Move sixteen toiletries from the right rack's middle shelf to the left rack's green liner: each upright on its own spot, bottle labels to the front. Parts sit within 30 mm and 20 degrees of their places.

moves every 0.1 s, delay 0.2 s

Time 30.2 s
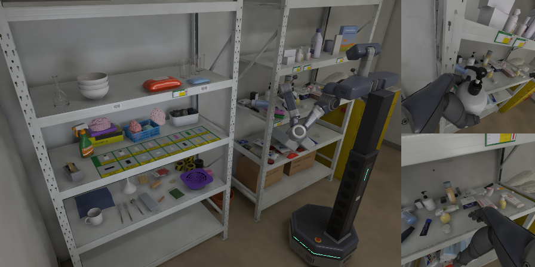C527 R784679791429571504505500600096t515488623i521606624m504606625r487607622l472604602e839711728 L666667714570564533543500410069t515494625i523411625m505410625r490457556l478458551e652692620

B518548499
B518548499
B515542500
B511529500
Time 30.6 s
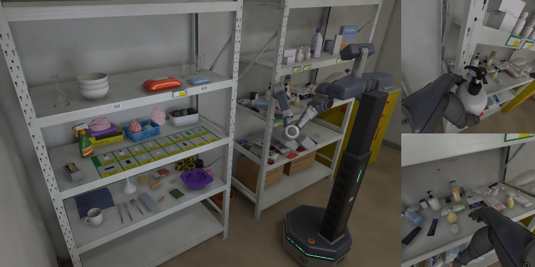C527 R767679788429571504505500600096t515488623i521606624m504606625r487607622l472604602e823711725 L649667711569564533543500410069t515494625i523411625m505410625r490457556l478458551e635693617

B505514499
hold
hold
hold
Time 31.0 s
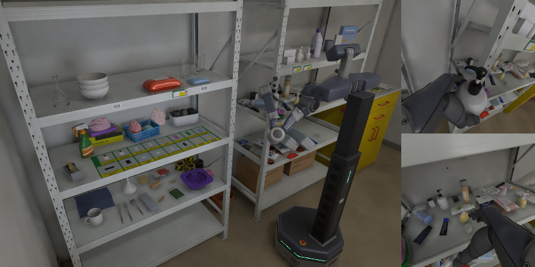C527 R751679784430571504506499600096t515488623i521606624m504606625r487607622l472604602e808711721 L632667708570563533543500410069t515494625i523411625m505410625r490457556l478458551e620692614

hold
hold
hold
hold
